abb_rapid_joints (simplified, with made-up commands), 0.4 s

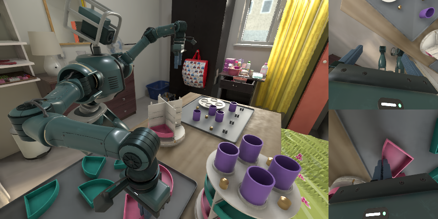R joints 94 75 -91 66 -90 92 -71, 445 -589 843, 1 0 -100, -88 47 -1, 3. L joints 137 31 -115 84 -51 97 39, 460 170 1067, 0 0 -100, -12 -99 0, 110. Torso joints 258. Base. Camera 515 -791 1240, -13 88 -46, 99 15 2
T_ROB_R: MoveAbsJ [93.8,74.8,-91.5,65.8,-89.8,91.9,-70.7], v10, fine, tool0;
T_ROB_R: g_MoveTo 3.2;
T_ROB_L: MoveAbsJ [136.9,31.1,-115.1,84.0,-51.5,96.7,39.4], v10, fine, tool0;
T_ROB_L: g_MoveTo 109.7;
Set_torso [257.7];
Set_base [0.0,0.0,0.0];

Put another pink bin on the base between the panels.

T_ROB_R: MoveAbsJ [96.7,71.7,-90.3,69.5,-90.0,96.0,-66.2], v150, fine, tool0;
T_ROB_R: g_MoveTo 0.5;
T_ROB_L: MoveAbsJ [136.8,31.2,-115.1,84.2,-51.6,96.5,39.4], v10, fine, tool0;
Set_torso [259.1];
Set_base [0.0,0.1,0.0];
